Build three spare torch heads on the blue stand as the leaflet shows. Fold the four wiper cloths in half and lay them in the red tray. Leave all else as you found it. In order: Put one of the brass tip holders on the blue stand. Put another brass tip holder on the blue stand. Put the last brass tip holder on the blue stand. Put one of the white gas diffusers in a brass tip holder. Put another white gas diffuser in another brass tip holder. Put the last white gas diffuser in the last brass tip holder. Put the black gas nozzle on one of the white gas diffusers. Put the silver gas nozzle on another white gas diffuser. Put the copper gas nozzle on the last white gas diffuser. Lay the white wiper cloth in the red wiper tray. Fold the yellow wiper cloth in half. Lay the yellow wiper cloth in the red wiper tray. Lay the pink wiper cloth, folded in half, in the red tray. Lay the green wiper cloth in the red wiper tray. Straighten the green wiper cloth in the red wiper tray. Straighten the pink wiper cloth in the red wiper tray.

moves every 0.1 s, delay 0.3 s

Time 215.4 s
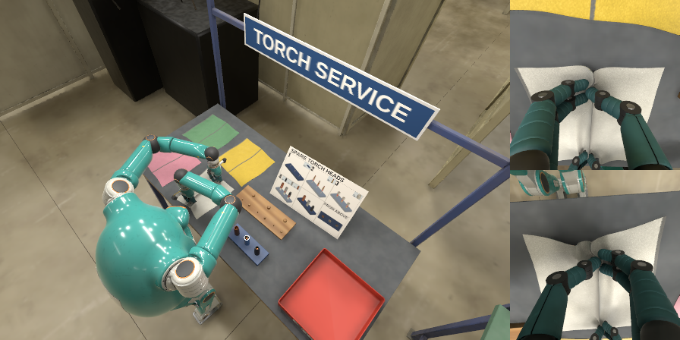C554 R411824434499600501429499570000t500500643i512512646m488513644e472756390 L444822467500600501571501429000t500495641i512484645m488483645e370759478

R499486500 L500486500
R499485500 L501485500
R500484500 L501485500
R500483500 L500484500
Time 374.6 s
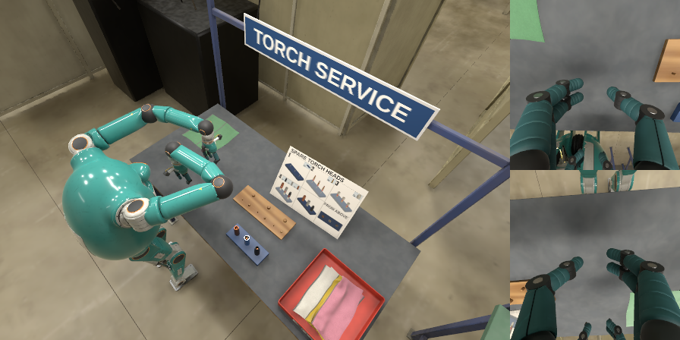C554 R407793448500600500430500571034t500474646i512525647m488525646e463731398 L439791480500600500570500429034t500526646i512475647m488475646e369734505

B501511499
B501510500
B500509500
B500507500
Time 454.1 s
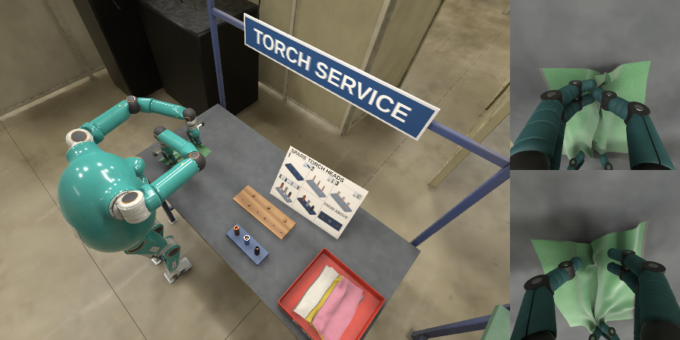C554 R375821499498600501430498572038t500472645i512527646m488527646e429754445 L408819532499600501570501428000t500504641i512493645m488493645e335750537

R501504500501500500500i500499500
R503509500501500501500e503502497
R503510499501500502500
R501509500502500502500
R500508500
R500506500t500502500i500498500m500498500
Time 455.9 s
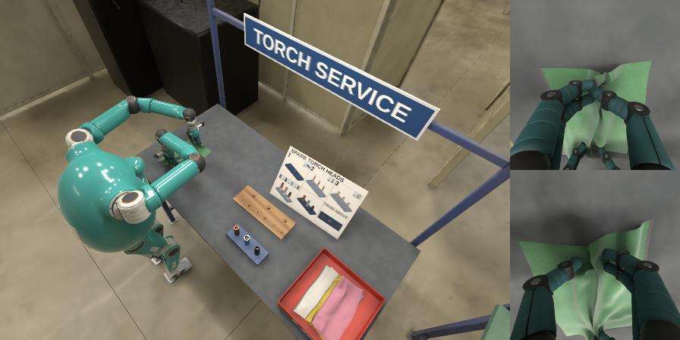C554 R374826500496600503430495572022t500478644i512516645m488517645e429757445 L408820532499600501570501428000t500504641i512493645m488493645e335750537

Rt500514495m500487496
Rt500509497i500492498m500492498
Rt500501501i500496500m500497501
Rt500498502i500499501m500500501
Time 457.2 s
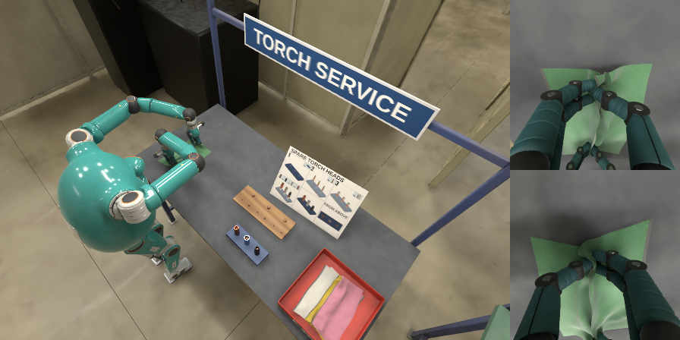C554 R374827500497600503430496572000t500489643i512504644m488504644e428757446 L408819532499600501570501428000t500504641i512493645m488493645e335750537

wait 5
R501501499
R501499499499500499500
R501496499t500518491i500484492m500486493
R500492500m500486493
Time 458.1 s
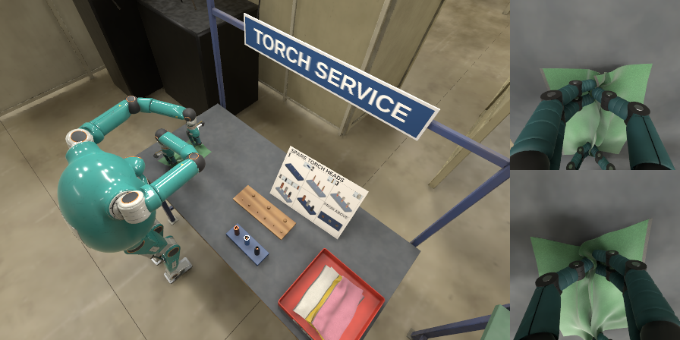C554 R374827500497600503430496572000t500490643i512504645m488504644e428757446 L408820532499600501570501428000t500504641i512493645m488493645e335750537

R500489501500500499500 L500499500
R500489500 L500499500
R499491500499500500500 L500499500
hold
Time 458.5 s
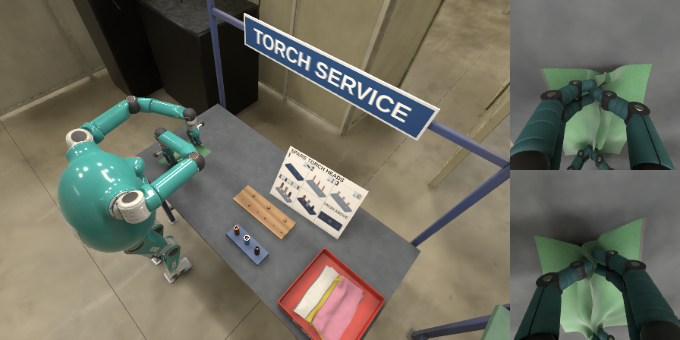C554 R374824500498600502430497572000t500490643i512503645m488504644e428755446 L408819532499600501570501428000t500504641i512493645m488493645e335749537

R500499500
hold
hold
hold
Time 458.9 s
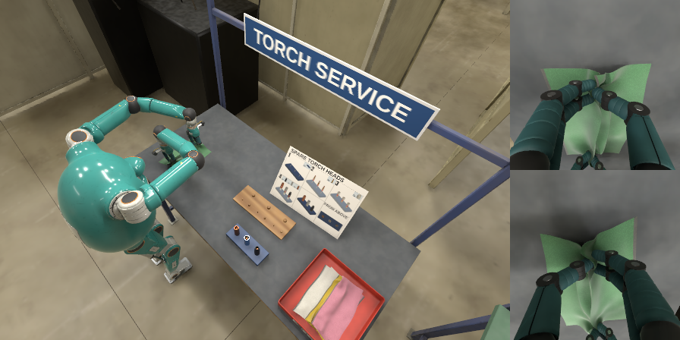C554 R374821500498600501430498572000t500490643i512503645m488504644e428754446 L408819532499600501570501428000t500504641i512493645m488493645e335749537

R500495500 L500496500
R500490500 L500491500
R501486500 L500486500
R500483499 L499483501
R500480499 L500480501
R500478500500500499500 L500478500
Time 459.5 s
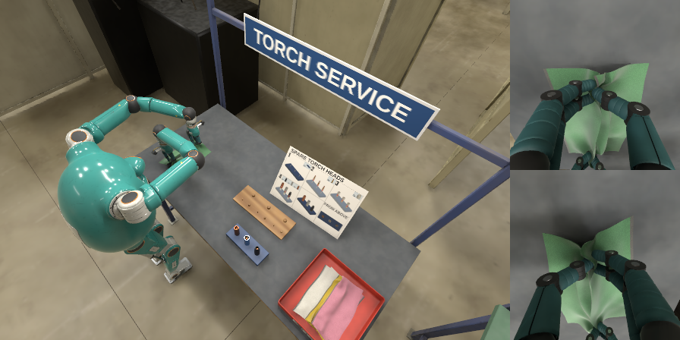C554 R374819500498600501430498572000t500490643i512503645m488504644e428752446 L408817532499600501570501428000t500504641i512493645m488493645e335748537

R500476500 L500476500
R501474499m500485493 L500473501
R501472499 L499473501500499500500
R500471499499499500500e500481500 L500471500
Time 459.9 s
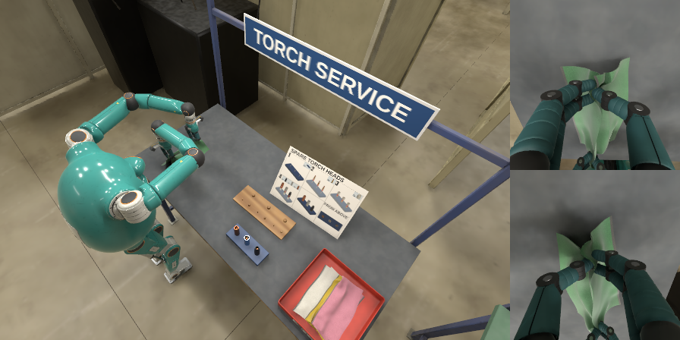C554 R374810500499600501430498572000t500490643i512503645m488504644e428748446 L408808533499600501570501428000t500504641i512493645m488493645e334744538

R500471497e500480499 L501471498
R502471494t500518490i500484492 L502471495499500500500
R503471489 L503471489
R504471485 L504472485
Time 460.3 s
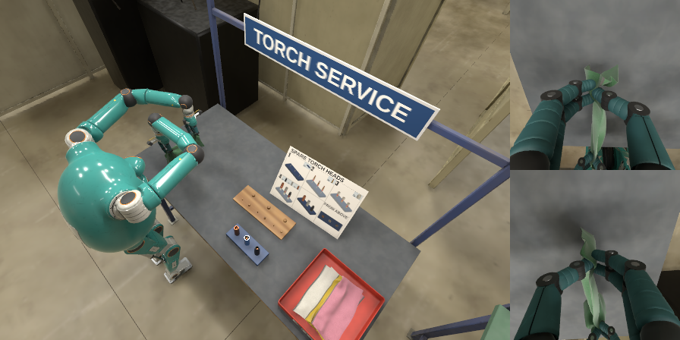C554 R375797499499600501430499571000t500490643i512503645m488503644e429738446 L408794532500600501570501429000t500504641i512493645m488493645e334736538

R505472480 L505472480
R506473476 L507473476
R507475473 L508475473
R507477472 L507477472
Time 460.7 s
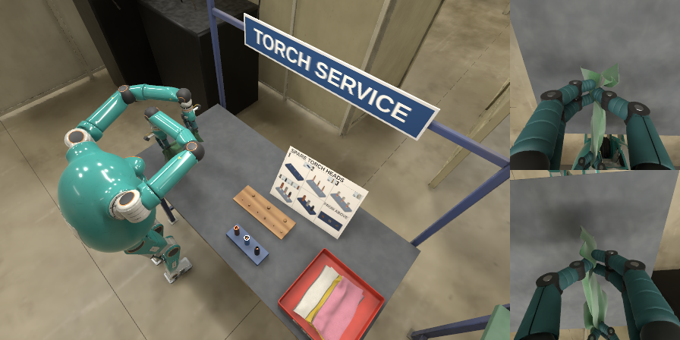C554 R376785495499600501430499571000t500490643i512503645m488503644e431733444 L409783528500600500570500429000t500504641i512493645m488493645e335731536

R507480473 L507480473
R506483475499499499500 L506483475
R505487478 L506486478
R504490482 L505490482
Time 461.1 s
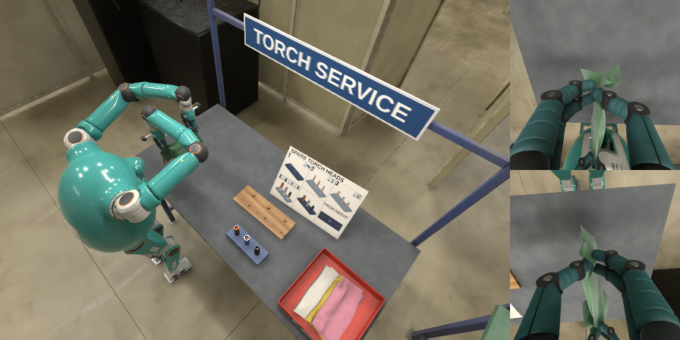C554 R379773482499600501430499571000t500490643i512503645m488503644e438726435 L412771515500600500570500429000t500504641i512493645m488493645e341724531

R503494487 L504493487
R502496491 L502496492500499500500
R501498496 L501498496
hold
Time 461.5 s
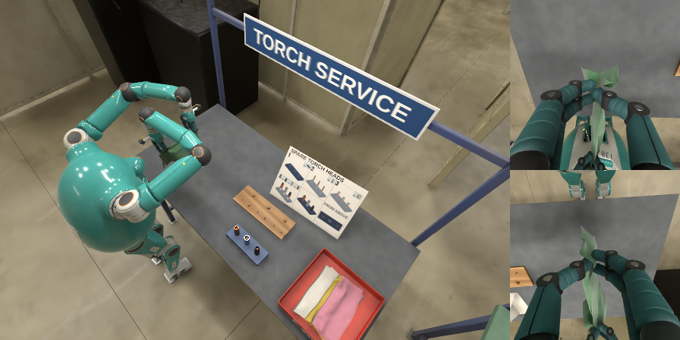C554 R381768474500600500429500571000t500490643i512503645m488503644e441724431 L414766507500600500570500429000t500504641i512493645m488493645e344721528

hold
hold
hold
hold
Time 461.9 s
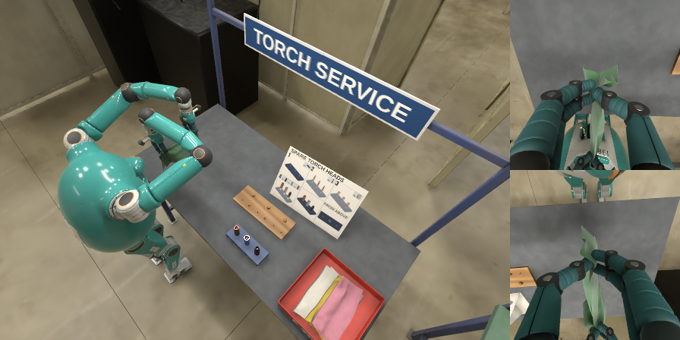C554 R382767472500600500429500571000t500490643i512503645m488503644e442723429 L415765504500600500571500430000t500504641i512493645m488493645e345721526

hold
hold
hold
hold
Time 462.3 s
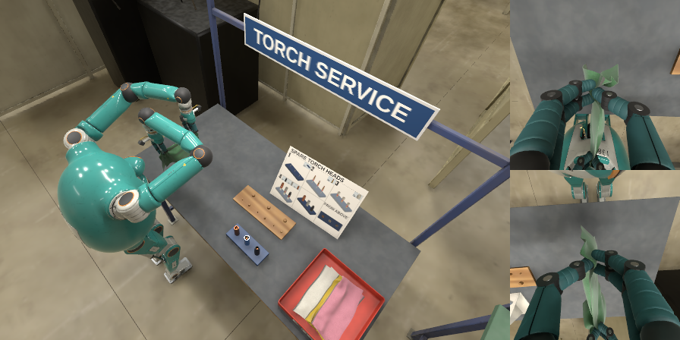C554 R382767472500600500429500571000t500490643i512503645m488503644e442723429 L415765505500600500571500430000t500504641i512493645m488493645e345721526

hold
hold
hold
B500499500
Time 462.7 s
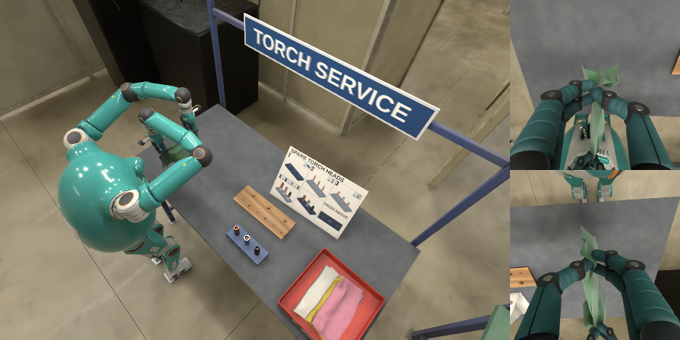C554 R382767472500600500429500571000t500490643i512503645m488503644e442723429 L415765505500600500571500430000t500504641i512493645m488493645e345721526

B500498500
B500496500
B500494500
B500493500
B500492500
B500490500
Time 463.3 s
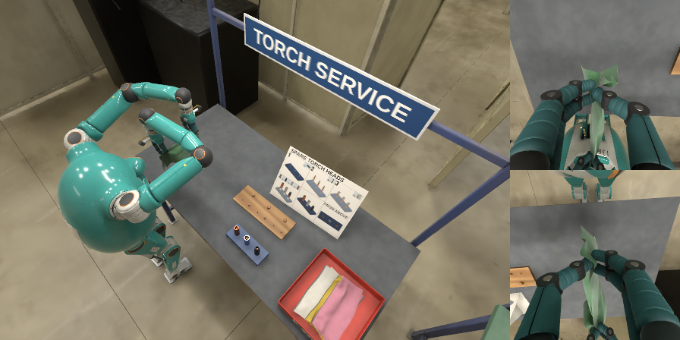C554 R383767470500600500429500571000t500490643i512503645m488503644e443723428 L416765504500600500571500430000t500504641i512493645m488493645e346721525

B500488500
R501500499 B500486500
B500485500
B500484500
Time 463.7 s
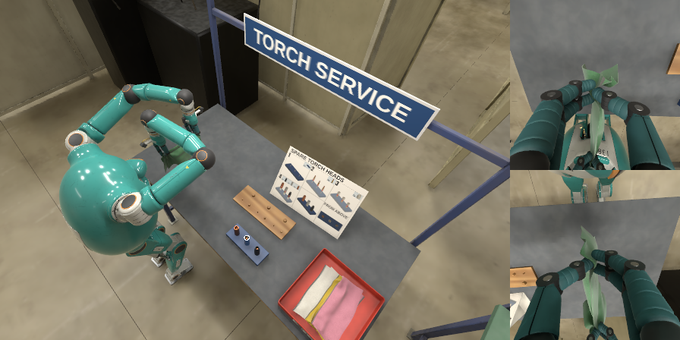C554 R385767468500600500429500571000t500490643i512503645m488503644e445723426 L418765501500600500571500430000t500504641i512493645m488493645e348721523

B500482500
B499481500
B499479500
B500478500
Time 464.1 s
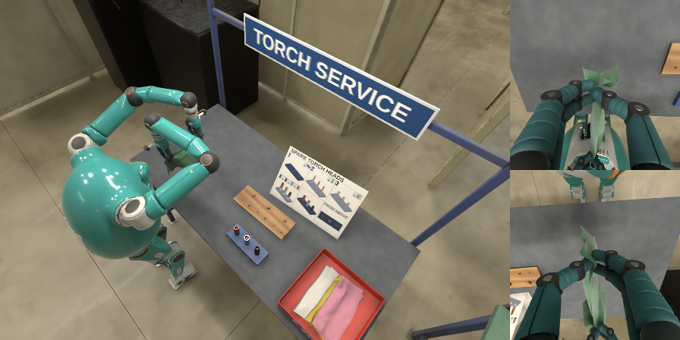C554 R390767463500600500429500571000t500490643i512503645m488503644e450723421 L423765496500600500571500430000t500504641i512493645m488493645e353721519

B500477500
B500476500
B500474501
B500473501
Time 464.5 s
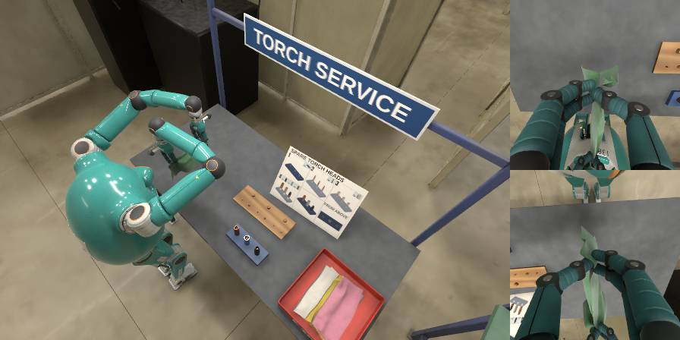C554 R398767455500600500429500571000t500490643i512503645m488503644e458723413 L431765488500600500571500430000t500504641i512493645m488493645e361721510

B500472500
B500471500
B499469500
B499468500
